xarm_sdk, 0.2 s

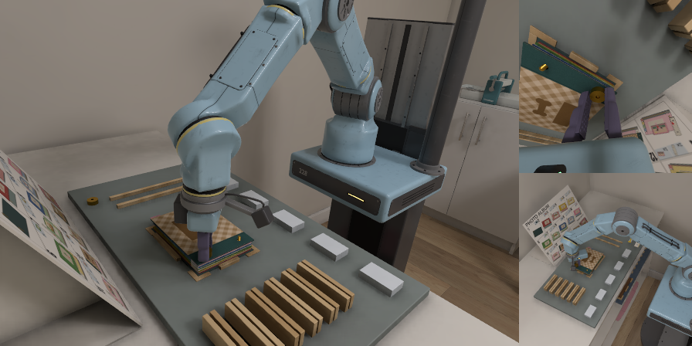R 646 159 55, 0 0 -100, 67 74 0, 21. Base. Camera 902 559 410, -61 -67 -41, -76 65 6
arm.set_servo_cartesian([646.3, 159.4, 54.8, -179.8, 0.0, 137.6])
arm.set_gripper_position(246)
base.move(0.0, 0.0, 0.0)

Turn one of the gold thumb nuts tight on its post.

arm.set_servo_cartesian([649.1, 156.3, 54.8, -179.8, 0.0, 112.6])
arm.set_gripper_position(132)
